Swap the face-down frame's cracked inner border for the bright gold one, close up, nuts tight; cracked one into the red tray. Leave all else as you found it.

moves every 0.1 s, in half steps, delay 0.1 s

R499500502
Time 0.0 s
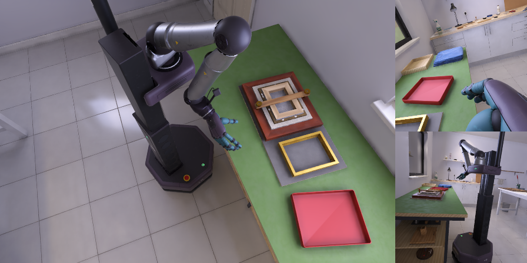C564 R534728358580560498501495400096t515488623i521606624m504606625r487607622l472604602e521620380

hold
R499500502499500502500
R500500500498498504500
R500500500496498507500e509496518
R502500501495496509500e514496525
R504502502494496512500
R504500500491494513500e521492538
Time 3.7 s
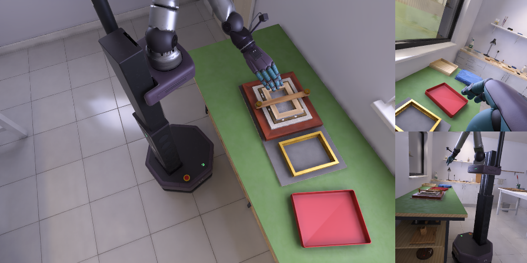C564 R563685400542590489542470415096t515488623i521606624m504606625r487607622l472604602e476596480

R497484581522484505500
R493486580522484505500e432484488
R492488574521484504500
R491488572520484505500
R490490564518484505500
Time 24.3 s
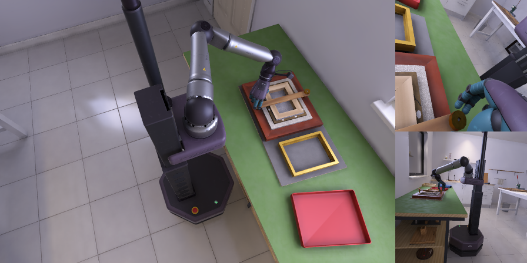C564 R571769420501600499436500423035t515522624i524572625m506572625r490541566l479539560e504684454

R496498498503608504500
R496496498503564504500
hold
hold
hold
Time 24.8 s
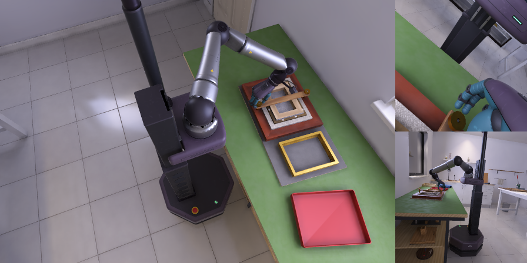C564 R570769420500600500408500461035t515522624i524572625m506572625r490541566l479539560e516683452

hold
Rt500504500i500496500m501496500
hold
Rt500504500m500496500
Rt500499500i500496500m500496500
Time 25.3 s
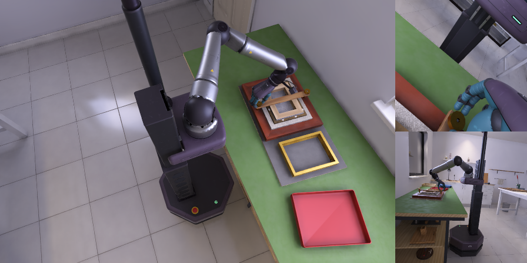C564 R570769420500600500408500461029t515524624i524568625m507568625r490541566l479539560e516683452

Rm500496500
Ri500496500m500496500
Ri500496500m500496500
Rm500501500
Rt500505499i499499499m500498499
Rt501511498i499497499m500496498r500500498l501501498
Rt501513498i499496499m500494498r500500497
Rt500510498i499495499l501500497
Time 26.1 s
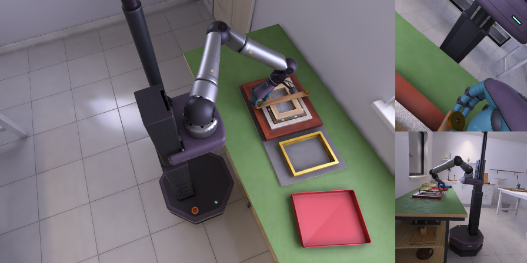C564 R570769420500600500408500461024t515525624i524565625m507564625r490541565l479539559e516683452

R499498497501486498500t500510498i499494498r500500497l500500497
R499500497501446498500m499494498r500500497e454508510
R499500497501402498500t500511497r500500497l500500498
R499500497500374500500r500500497l501501498e389508516
R498498499500362500500t501513496i499493498m500493497l501501498
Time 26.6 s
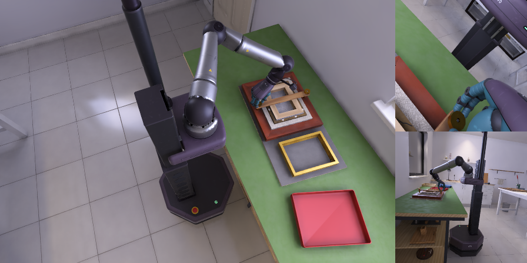C564 R570769420500600501428501431023t515526624i524565625m506563625r490540560l479540555e505684454

R498498499498360499500t501515496i499492498r500501497l500501498e365500501
R500498500498360499500t501516496i499491498m500492497l500500498
R500498500499360497500t500515496m500493497l500501498
R500498500501358498500r500501498
R500498500501358498500m500492497l500501499
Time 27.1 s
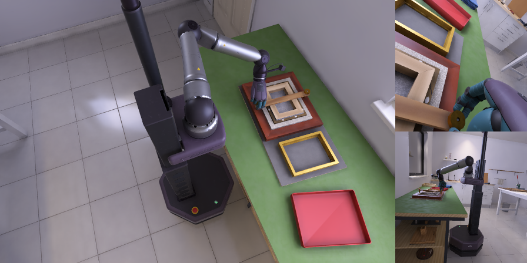C564 R570769420499600501522501402022t515527624i524565625m506564625r490541557l479541552e480679452

R498498499499362497500
R498500499499370497500r499501499
R497500496499380497500
R498500495498386499500e673326406
R499498497499390497500
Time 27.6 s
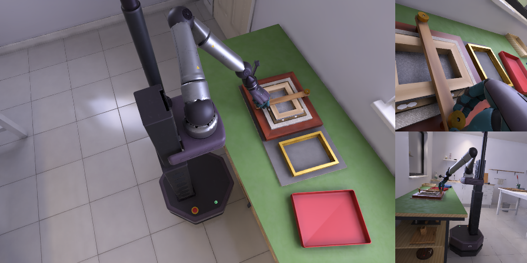C564 R571769420499600499593501463022t515527624i524565625m506563624r490543556l478542551e491648439

R499498502503390499500
R497496505504388500500t500515496i498490497m500496499e679432386
R496496504506386501500
R494496504505384503500
R494498504504384502500e613488405
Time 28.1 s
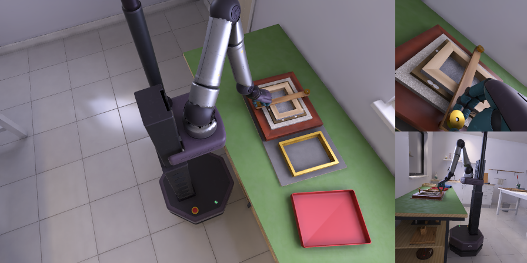C564 R571769420501600498590500543021t514527624i524565625m506562625r490543556l478542551e528633416

R495498502504386502500
R495498502504386502500t503513497i499492498m500495498e574506434
R496498500502384501500t504515496i499491497m500494497e555514463
R494498499502376501500t505516496
R495498497499370502500m500495498e537532507
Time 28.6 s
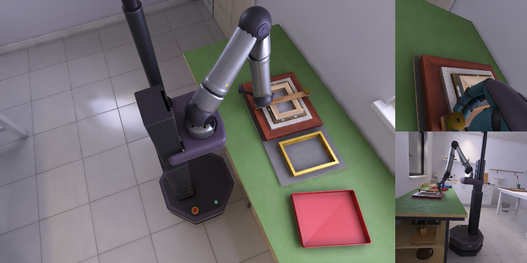C564 R571768421501600500526499597021t513526624i524563625m506561624r490543556l478542551e543634404

R493498496499364502500
R494498495499360502500
R494498495499360502500
R496498496497364501500e504548558
R496498494497398501500
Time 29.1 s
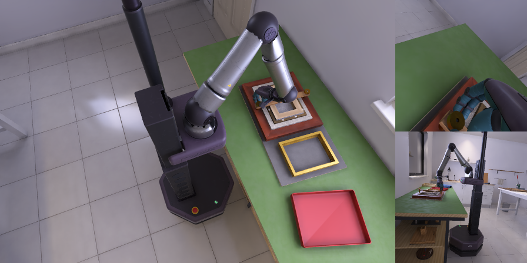C564 R571768421501600501431500573021t513526624i524564625m506561624r490543556l478542551e548642411

R496498494497442501500
hold
hold
hold
R499498497500500500500t505516495
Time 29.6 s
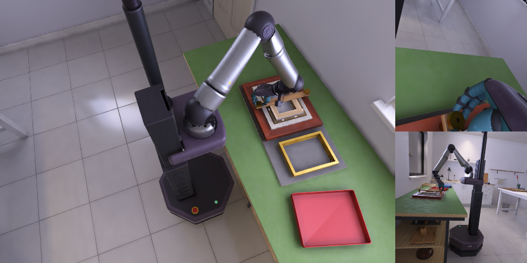C564 R571768421500600500410500544021t513526624i524564625m506561625r490543556l478542551e547645415

hold
hold
hold
R499498497500500500500
hold
hold
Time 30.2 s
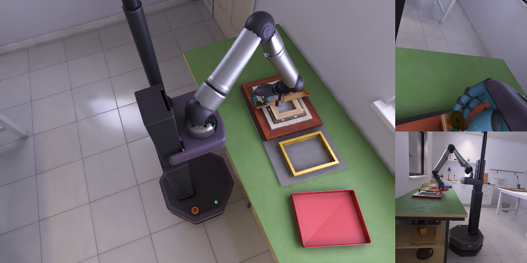C564 R571768421499600500410499543021t514527623i524564625m506561624r490543556l478542551e547645415

hold
hold
R498498495501510498500t503509498i499495498m500498499
R497498492501524498500t500501500i500499500m500499500
R497498492498562499500t500498500i500502500m500502500
R498498495498600499500t501496500i500504500m500504500
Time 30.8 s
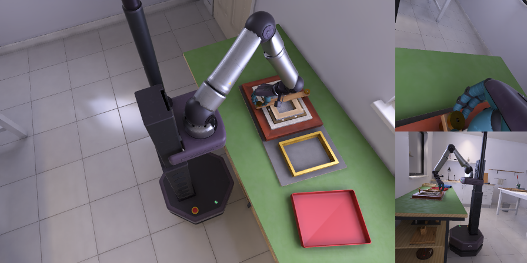C564 R570768421500600500416500554024t513525624i524565625m506563625r490543556l478542551e547644413

R500498496500626500500t502496500i500505500m500504500
R500498496501638498500m500503500
R500498496500640500500t500499500i500503500m500505500r500499502l500499501
R500498496500640500500t500501500m500505500r500499504l500498504
R501498494500634500500r500498507l500499503e462468492
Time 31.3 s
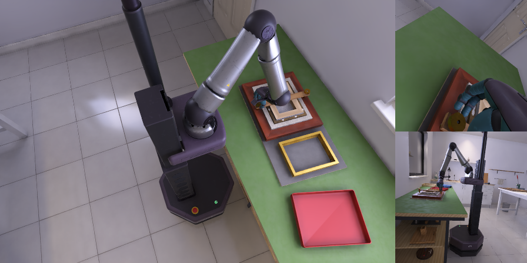C564 R570768421500600501496499600034t514521624i524571625m506570625r490542558l478541552e544636406

R499500493498628499500r500499506l501499505e450478519
R497500492497624501500r500499504l501499504e429490556
R496500491497624501500r500500502
R498498490498624499500
R496498489498622499500i500501500r500500501l500500501e381510588
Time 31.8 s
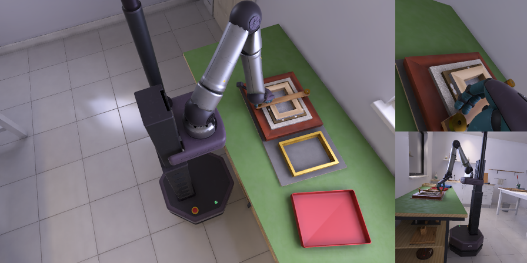C564 R571768421500600500577500564034t514522624i524571625m506571625r490540564l479539558e530633415

R496500489498622499500e359524597
R496500491498622499500r500500501
R495500493498624499500r500500501l500500501
R492498498501626498500t501500501
R493496505503628499500r500500501e296658603
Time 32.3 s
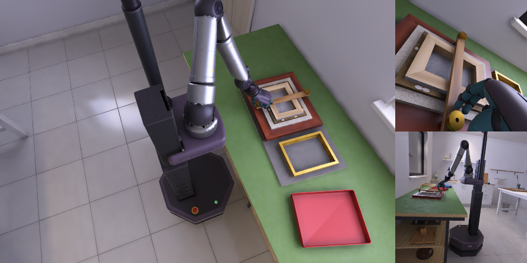C564 R571769419499600498598501480034t514522624i524572625m506571625r490540565l478539559e497644437

R493494510504632497500e342672581
R497494505501636498500e417656561
R498496499499638497500
R498498499498640499500
R496498498499640502500
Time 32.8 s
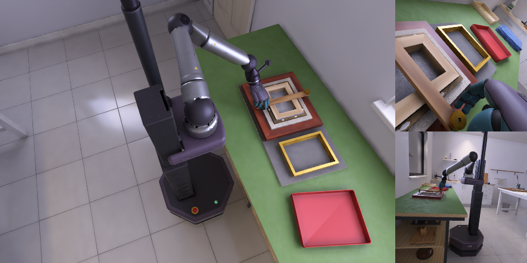C564 R571768421501600501537500407034t515522625i524572625m506571625r490540566l478539559e480674450

R496498498499640502500
R497498496501640503500e622532515
R496498498501640503500
R496498498501640503500
R496498498501638503500e619504486
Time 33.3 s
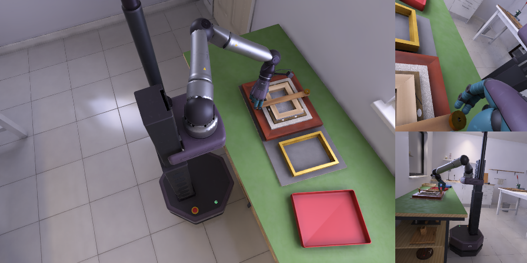C564 R571768420501600500440500420034t515522625i524572625m506571625r490540566l478539559e504681453

R496498498501608503500
R496498498501564503500
hold
hold
hold
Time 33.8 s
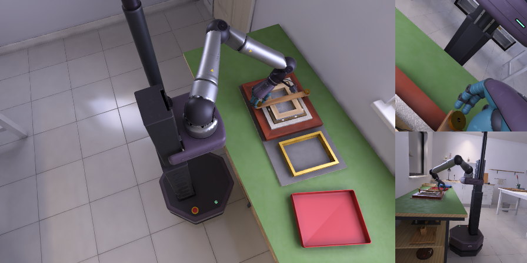C564 R571768420500600499410500456034t515522625i524572625m506571625r490540566l478539559e516681451

hold
Rt500506500i499496501m500496501
hold
Rt500506500i500496500m500495500
Rt500500499i500494500m501494500
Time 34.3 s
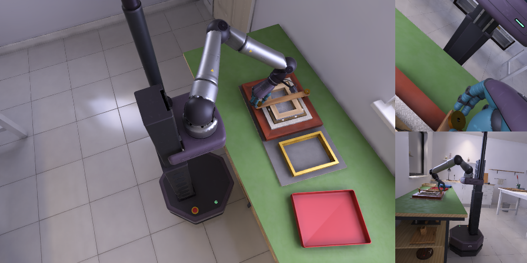C564 R571768420500600499410500456027t515526625i524568626m506567626r490540566l478539559e516681451

Ri500494500m501494500
Ri500494500m500499500
Rt500508499i500498499m500498499
Rt501516497i499496498m499495497r500500497l501500498
Rt501518496i499494498m500493497
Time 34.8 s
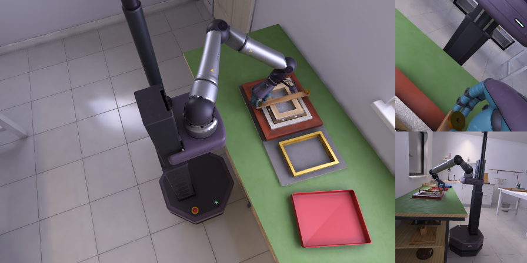C564 R571768420500600500410500456023t515526624i524565626m506564626r490540565l478539559e516681451

Rt501514496i499494498m500494497r500500497l501501497
R497498496502486501500t501513497r500500497
R497498496503446499500l501501498
R497498496501404498500r500500497l500500498e419504515
R496498498501376498500
